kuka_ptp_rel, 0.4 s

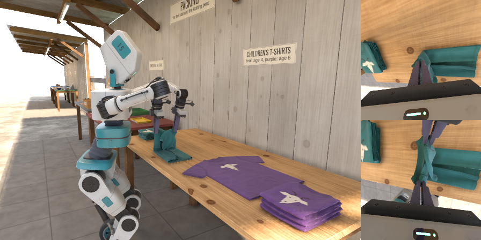R joints 111 21 -98 120 -72 64 75, 301 35 148, -5 28 -96, 35 -89 -28, 5. L joints 113 12 -111 84 -61 93 86, 428 84 147, -18 23 -96, 33 -90 -28, 5. Torso joints 294. Base. Camera 305 -1556 506, 10 98 -18, 100 -10 0

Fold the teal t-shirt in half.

R: PTP_REL {A1 -0.15, A2 -1.09, A3 0.20, A4 -0.86, A5 0.13, A6 0.20, A7 -0.55}
R: GRIP(2.2)
L: PTP_REL {A1 0.24, A2 1.36, A3 -0.16, A4 1.27, A5 -0.01, A6 -0.26, A7 0.60}
L: GRIP(3.0)
SET_base({forward 0.0, left 0.0, turn_left -0.70})
